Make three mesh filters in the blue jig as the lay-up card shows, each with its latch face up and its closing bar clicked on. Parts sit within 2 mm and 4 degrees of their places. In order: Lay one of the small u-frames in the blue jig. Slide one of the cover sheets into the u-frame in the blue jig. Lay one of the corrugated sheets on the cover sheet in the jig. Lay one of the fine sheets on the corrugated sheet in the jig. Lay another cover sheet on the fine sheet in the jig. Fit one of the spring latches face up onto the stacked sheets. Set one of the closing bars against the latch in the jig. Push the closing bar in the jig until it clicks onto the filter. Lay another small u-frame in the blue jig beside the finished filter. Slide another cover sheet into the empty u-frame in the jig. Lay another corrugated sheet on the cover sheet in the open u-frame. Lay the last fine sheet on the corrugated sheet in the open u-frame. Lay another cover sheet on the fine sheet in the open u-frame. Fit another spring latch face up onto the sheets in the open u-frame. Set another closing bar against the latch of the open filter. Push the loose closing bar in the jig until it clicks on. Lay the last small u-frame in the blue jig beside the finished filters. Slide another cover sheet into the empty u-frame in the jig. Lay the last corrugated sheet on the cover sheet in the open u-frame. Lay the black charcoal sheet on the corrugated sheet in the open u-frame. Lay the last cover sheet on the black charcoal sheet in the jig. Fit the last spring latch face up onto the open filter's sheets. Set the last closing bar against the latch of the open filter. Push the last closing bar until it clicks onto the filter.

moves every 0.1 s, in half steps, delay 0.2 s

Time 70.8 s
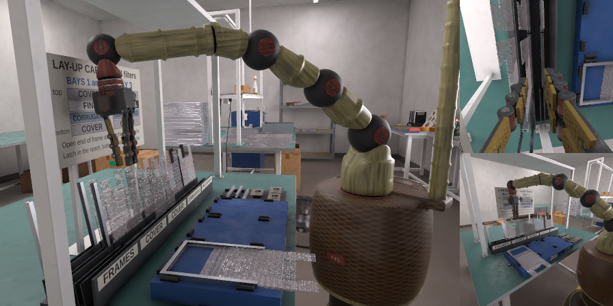C510 R430540446513599497597486479024e524468473

hold
R500508498
R498520498
R495540495
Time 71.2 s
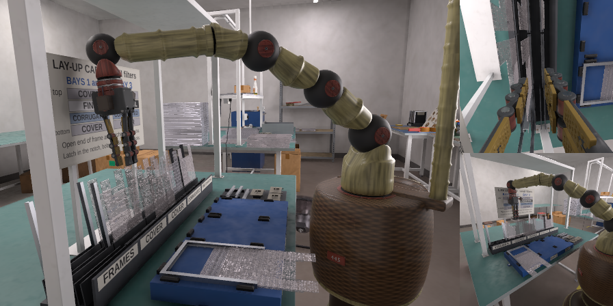C510 R430540446513599498597487479024e524468473

R491556493500500500497
R491564493
R497564493500500502476
R505550497
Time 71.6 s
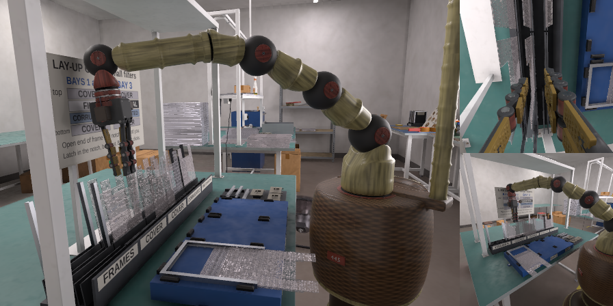C510 R428552445514599498597486479024e521474472

R508534499
R506516499
R504504499
R504498501
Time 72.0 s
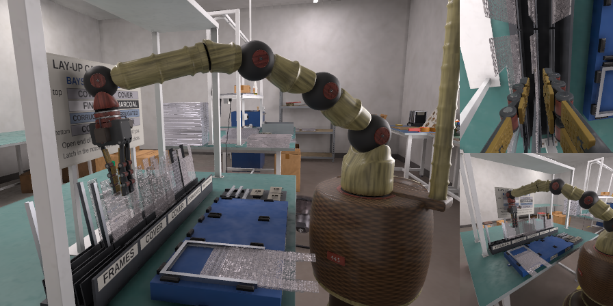C510 R428561444513599498597487479008e521474471

hold
hold
hold
hold
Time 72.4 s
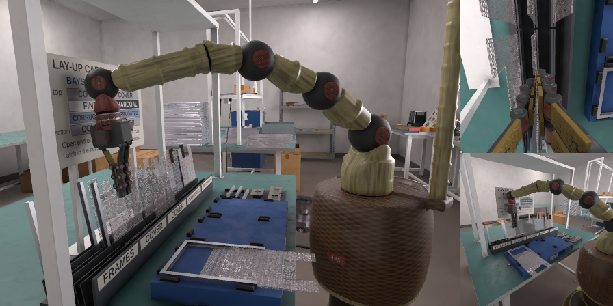C510 R428561444513599497597487479000e521474471

hold
hold
R506496499
hold
hold
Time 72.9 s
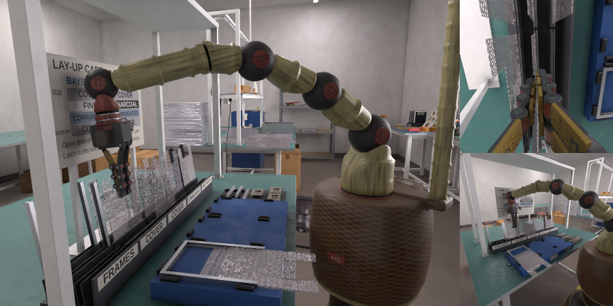C510 R428561444513599497597487479000e521474471

hold
hold
R502486500
R502474500
R500468502
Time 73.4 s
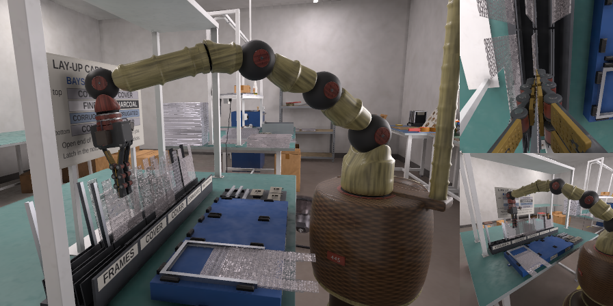C510 R428560444513599498597487479000e521474471

R500468502
R498462502
R498454502
R498446502
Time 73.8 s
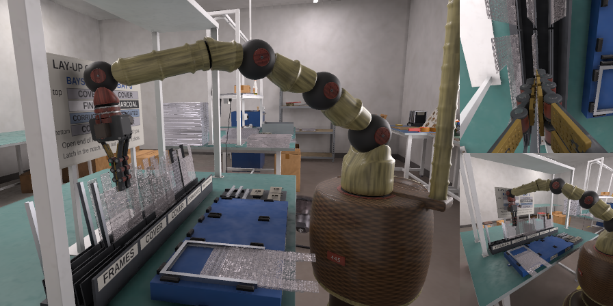C510 R428555444513599497597487479000e521473471

R500440500
R514436498501500504500
R531438494501500508500
R554452490502500512500
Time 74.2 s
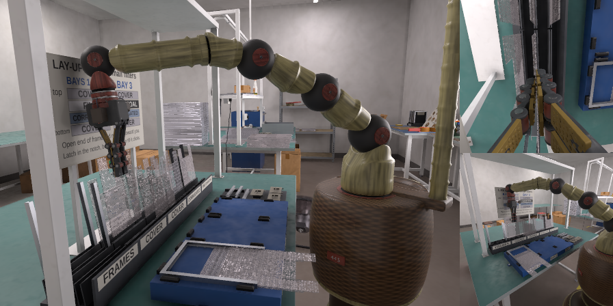C510 R427543445512599498597488479000e522471472

R570476488504500515500
R577492485504500517500e583414496
R584494482505500519500e593416498
R594494479505500523500e603420499
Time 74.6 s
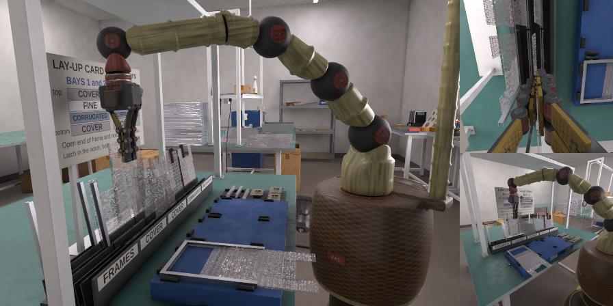C510 R440537442501600500598499479000e540451472

R605498473506500525500e613428498
R613502462510502530500e616438497
R616512450511502534500e613450490
R616524442513502536500e601466487
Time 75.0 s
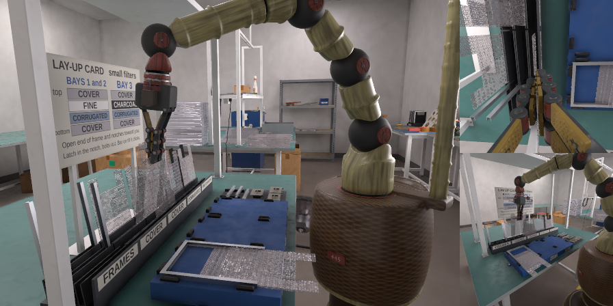C510 R458537437484599504596516479000e565434472

R614528438513504536500e582480482
R612530438513504536500
R610530439513504536500
R610532441513504536500
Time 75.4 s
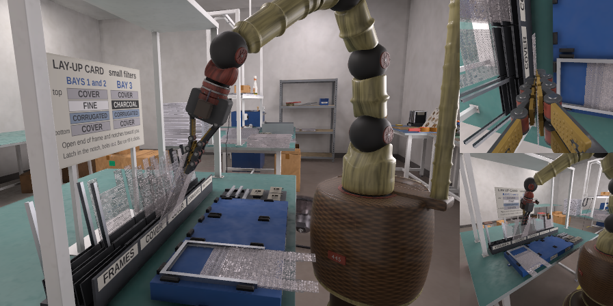C510 R482542424458590514588544480000e585428470

R609534443513504538500
R609540447511502538500
R608544451509500538500
R608550455506498539500
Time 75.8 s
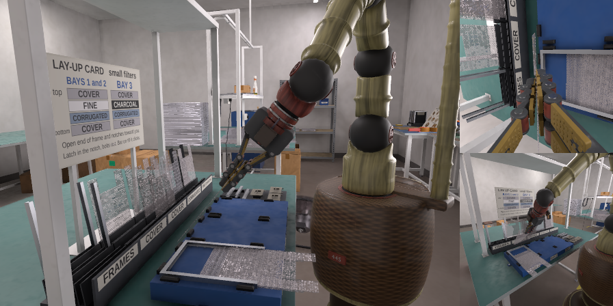C510 R505550411435572524571569485000e594432460

R607556459506496539500
R606560465506496539500
R606564469504496539500
R605566473503494537500
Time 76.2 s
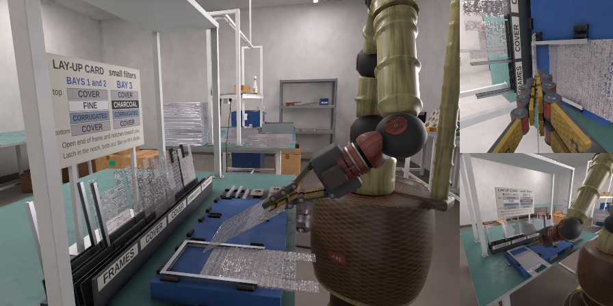C510 R531563399415545526545589492000e603444440

R600566476503494535500
R584562480503496533500
R565558483504500529500
R546554489504504525500
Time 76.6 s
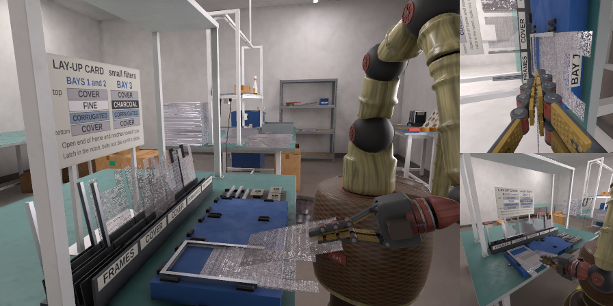C510 R552576393405520522520598496000e617465418

R533550495505508519500
R521542497504508515500
R512530498503506510500
R506514501501504506500
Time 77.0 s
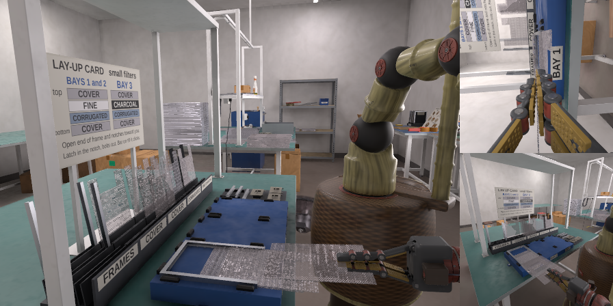C510 R560587390404504526504600500000e624484406

hold
hold
hold
hold
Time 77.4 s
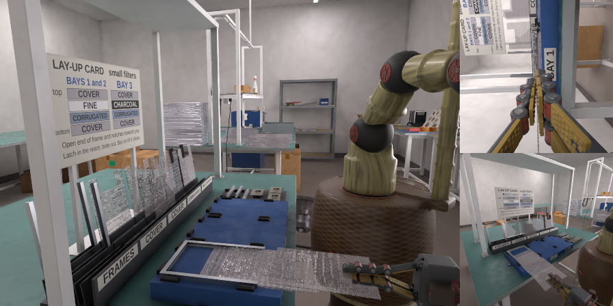C510 R561589390404501528501600500000e624488404

hold
R498498502
R495498503
hold
hold
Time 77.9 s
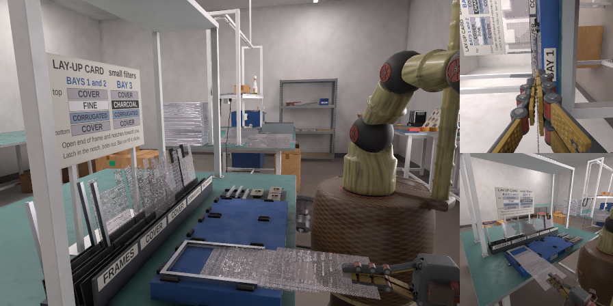C510 R561589390404501528501600500000e624488404

hold
R495500503
R489504504498498500500
R485506506
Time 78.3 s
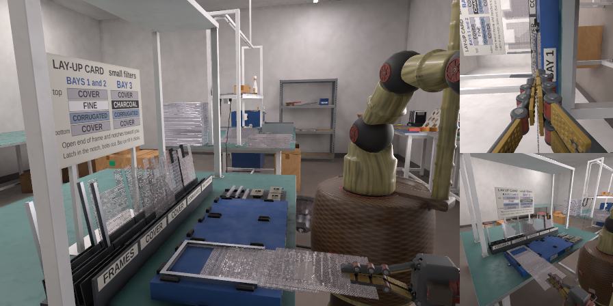C510 R560590390404501528501600500000e623489404

R485502506
R485498506
R485496504
R486496502
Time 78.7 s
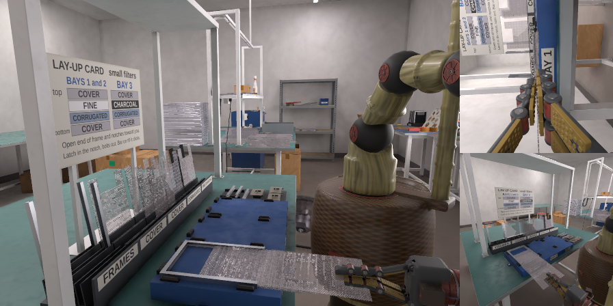C510 R557591391404501527501600500000e621489404

R486498498
R486498500
R485498506500498500500
R478496513500494500500
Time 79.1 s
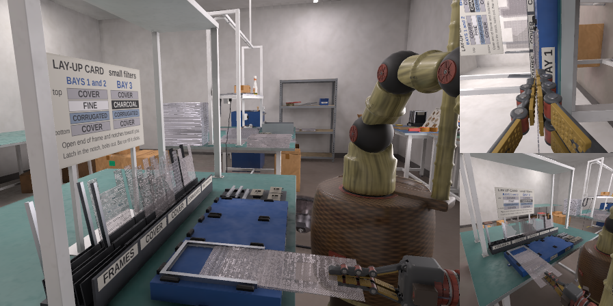C510 R554591391404501527501600500000e619489403

R471496520500492500500
R462498523500492500500
R456500524500492502500
R450500521
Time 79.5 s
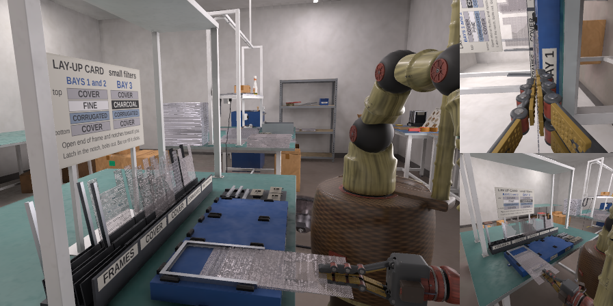C510 R548591394403501523501600500000e615488405

R451498517
R458496512500498500500
R464496511
R475496508500500500500
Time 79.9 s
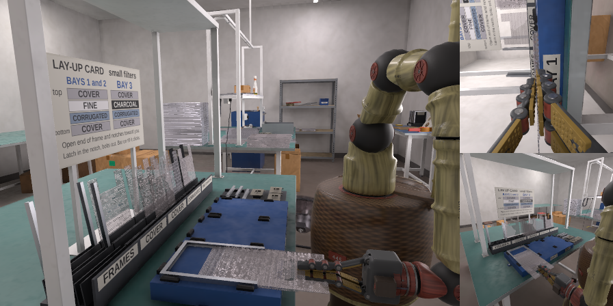C510 R538592397402500520500600500000e607488406

R483496506
R492496503
hold
hold
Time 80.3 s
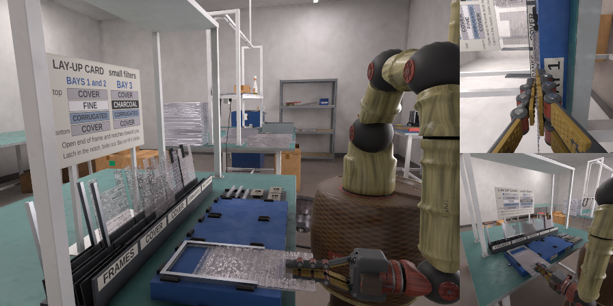C510 R534591398402500520500600500000e604488406

hold
R506496501
R510494501
R508492501
R504494503500500500510
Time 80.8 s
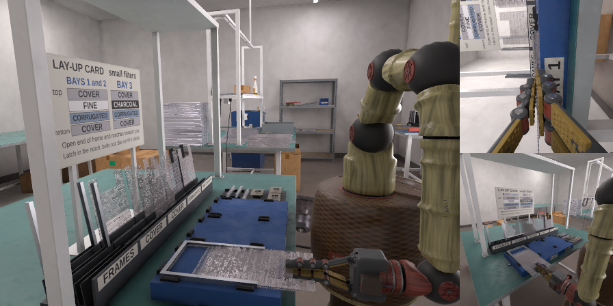C510 R535591398402500520500600500000e605488406

hold
R502498502
hold
hold
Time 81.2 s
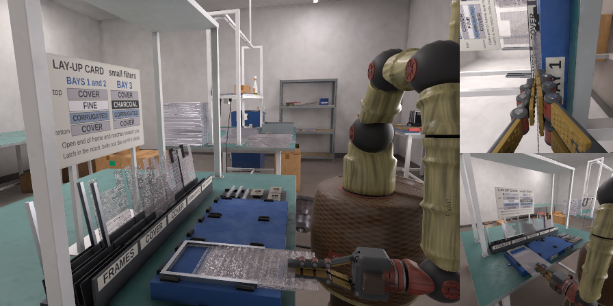C510 R535591398402500520500600500005e605488406

hold
hold
hold
R518496499
R537496495
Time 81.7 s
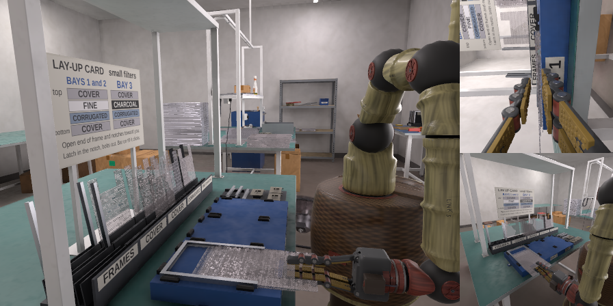C510 R536591398402500520500600500016e605488406

R560496491
R570492488498500498500
R567462488497502490500
R552430493495504479500
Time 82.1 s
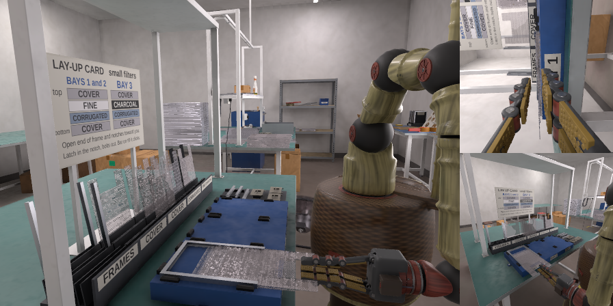C510 R548590395402502520502600500016e614487406

R526410500487508468500
R506410503477516462497
R495442503469530465500
R493484503462540468495
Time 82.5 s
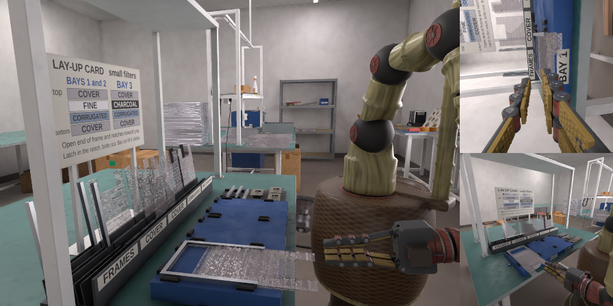C510 R553575394406522524521597490016e617463420

R495506503460544472500
R496508501460544472496
R495506505460542472500
R495506505460542472500
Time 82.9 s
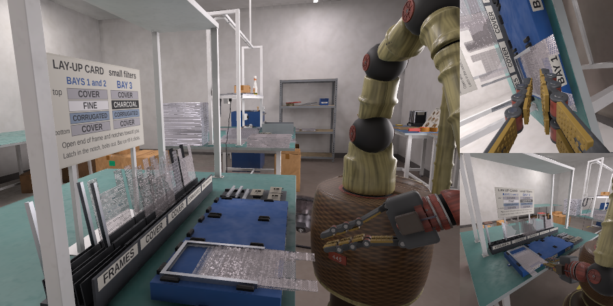C510 R553574395423550540532584456009e610453428

R497506504460544472500
R498508502460544472500
R496510501459542474500
R496506501457542474503
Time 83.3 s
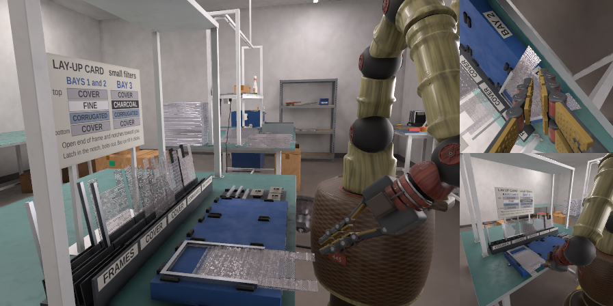C510 R552577395449575542527560425009e602447436

R497506504458542472503
R498506502460542472491
R496506501462542472500
R496506499461540474500
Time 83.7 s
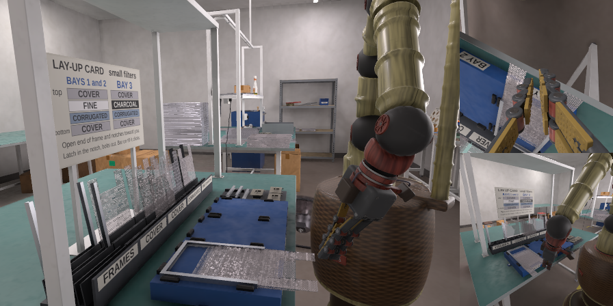C510 R551580395480595525506527404012e596441446

R496504501465536477500
R498504502472530482500
R495516503480522487500
R493528503485514490500
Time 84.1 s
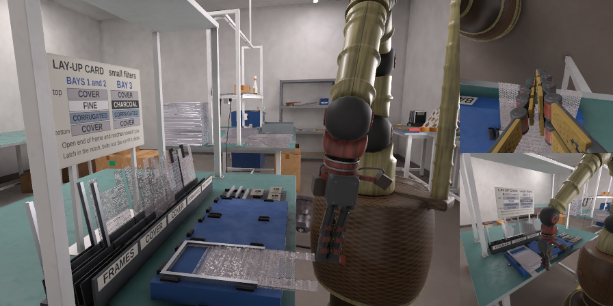C510 R550581394499600505483504402000e591438455

R487534506
R476530509
R466516509
R458502512
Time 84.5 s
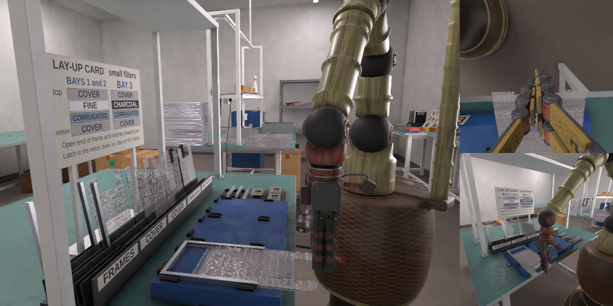C510 R547588395502600500479501402000e587441454

R450496513
R447496515
R447498515
R446498512
